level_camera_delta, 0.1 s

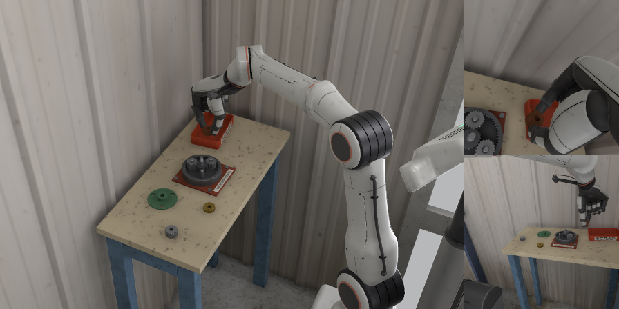R -43 1035 1343, 0 100 -3, -67 2 74, 10, tips 20 45 176, 23 89 178, 9 64 89, -14 61 79, -31 59 72. Camera 1880, 1 65 76, 100 -2 0

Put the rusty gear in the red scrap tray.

R503509536502529499490t502515496i501485496m500499500r500500500l501500500
